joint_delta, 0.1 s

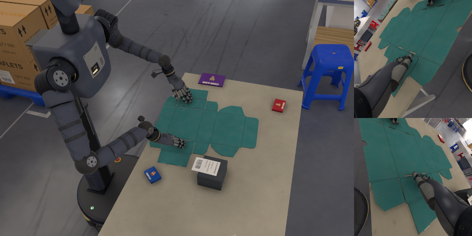R joints 31 32 -75 101 25 -55 29, 402 -47 3, -10 -10 -99, 72 68 -14, 31, tips 56 104 74, 26 143 98, 2 156 98, -18 145 97, -40 123 85. L joints -26 40 2 107 47 -51 -20, 336 356 3, -13 7 -99, -89 43 15, 32, tips 55 -104 75, 26 -144 97, 3 -158 97, -18 -145 97, -39 -121 88. Torso joints 822. Base. Camera 842 -993 1264, -25 66 -71, 96 29 -7

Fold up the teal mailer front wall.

R519500484490543500453497t499500500i501503496m504493508r500499501l500500500 L444477521541450499550497t500500500i501499498m504508509r500500500l500498497 B500500500
